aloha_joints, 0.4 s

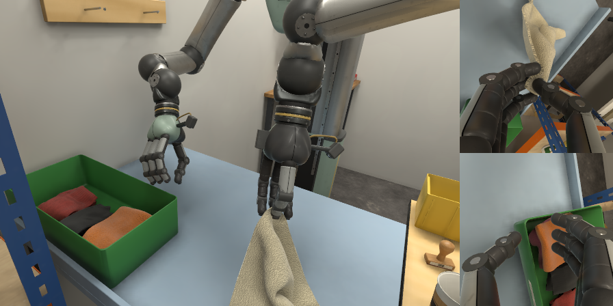R joints 4 32 -18 106 -55 -39 88, 513 -150 156, 43 42 -80, 90 -11 43, 40, tips 0 -30 145, 23 28 147, 0 28 146, -23 28 147. L joints 81 28 -105 102 -72 -33 15, 546 137 212, 34 10 -93, 78 52 34, 0, tips 0 4 142, 23 -4 144, 0 -13 147, -23 -4 144. Torso joints 940. Base. Camera 922 271 506, -76 -47 -44, -55 83 5
[1.412, 0.487, -1.833, 1.773, -1.261, -0.570, 0.269, 0.00, 0.000, 0.004, 0.142, 0.023, -0.004, 0.144, 0.000, -0.013, 0.147, -0.023, -0.004, 0.144, 0.068, 0.559, -0.306, 1.846, -0.963, -0.672, 1.530, 0.32, 0.000, -0.030, 0.145, 0.023, 0.028, 0.147, 0.000, 0.028, 0.146, -0.023, 0.028, 0.147, 0.940, 0.000, 0.000, 0.000]

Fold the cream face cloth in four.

[1.535, 0.508, -1.896, 1.970, -1.248, -0.586, 0.184, 0.00, 0.000, -0.004, 0.138, 0.023, -0.004, 0.144, 0.000, -0.002, 0.143, -0.023, -0.002, 0.143, 0.024, 0.569, -0.259, 1.822, -1.007, -0.506, 1.543, 0.32, 0.000, -0.030, 0.145, 0.023, 0.028, 0.147, 0.000, 0.028, 0.146, -0.023, 0.028, 0.147, 0.939, 0.000, 0.000, 0.000]
